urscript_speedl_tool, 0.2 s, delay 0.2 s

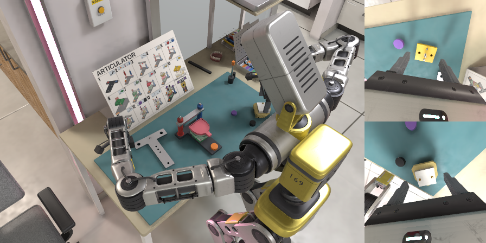R 351 1054 986, 0 100 0, -2 0 100, 90. L -226 1080 706, 0 100 0, -36 0 93, 74. Base. Camera 1138, 0 77 64, 100 1 0

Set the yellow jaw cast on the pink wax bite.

speedl(in_tool([0.000, -0.001, 0.110, 0.00, 0.00, 0.00]), a=5) # right
rq_move(47) # right
speedl(in_tool([0.000, 0.000, 0.000, 0.00, 0.00, 0.00]), a=5) # left
rq_move(82) # left
set_base([0.000, 0.000, 0.00])
